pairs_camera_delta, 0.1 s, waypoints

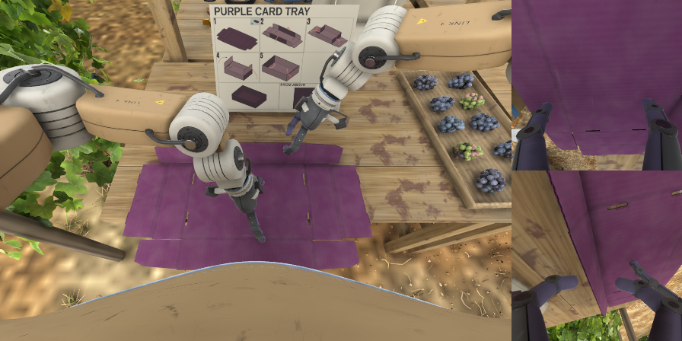R 81 -76 597, -44 52 73, -20 74 -64, 47, tips 0 -32 130, 0 32 131. L 13 96 562, 31 47 83, 0 -87 50, 126, tips 0 74 146, 0 -74 147. Base. Head 0 60. Camera 578, 0 -49 -87

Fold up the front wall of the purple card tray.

R: position x=-1 y=+2 z=-3 rotation rx=+0.5 ry=+0.2 rz=-0.3 grip=-1 thumb thumb_x=+0 thumb_y=+0 thumb_z=+0 index index_x=+0 index_y=+1 index_z=+0 | L: position x=+0 y=+3 z=-3 rotation rx=+0.1 ry=+0.0 rz=+0.1 thumb thumb_x=+0 thumb_y=-1 thumb_z=+0 index index_x=+0 index_y=+0 index_z=+0 | base forward=-16 left=+2 turn_left=-0.1 | head pan=-0.3 tilt=-0.2
